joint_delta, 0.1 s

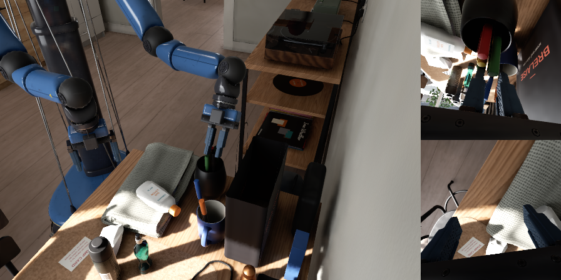R joints -28 35 67 0 -102 28, 571 48 148, 0 0 -100, 0 100 0, 94. L joints 23 40 58 33 -84 -68, 707 348 189, 41 -42 -81, 71 70 0, 21. Torso joints 701. Camera 1312 104 762, -72 28 -63, 37 93 -1

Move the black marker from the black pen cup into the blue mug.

L500500500500500500479
